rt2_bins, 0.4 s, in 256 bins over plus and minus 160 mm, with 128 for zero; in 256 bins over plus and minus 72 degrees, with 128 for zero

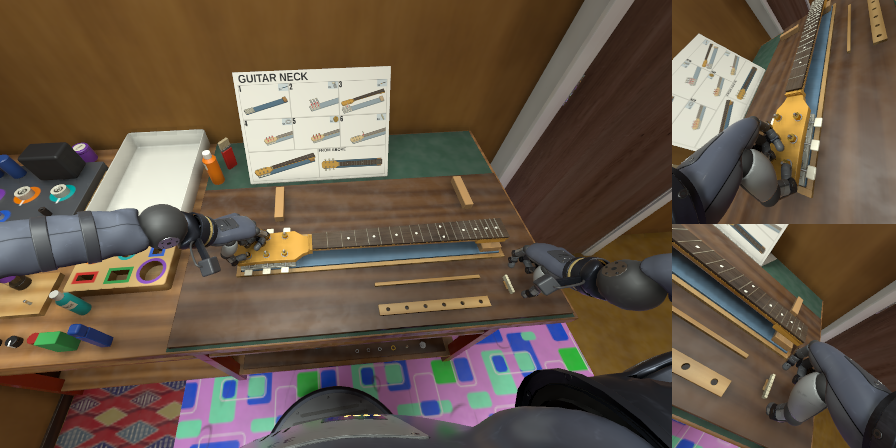R 334 -457 906, 0 0 -100, 100 -9 0, 36, tips 15 11 125, 15 82 126, 6 43 74, -10 40 66, -22 39 60. L 483 131 914, 0 0 -100, -57 82 0, 10, tips 18 -29 107, 18 -65 108, 6 -43 74, -10 -40 66, -22 -39 59. Base. Head -9 54. Camera 123 -12 1492, 58 -9 -81, -16 -99 0

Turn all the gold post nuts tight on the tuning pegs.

0 128 128 128 128 128 128 158 128 128 128 128 128 128 128 128 128 128 128 128 128 128 128 126 109 129 129 128 184 231 128 128 128 128 128 128 128 128 128 128 128 128 128 128 128 128 128 128 128 128
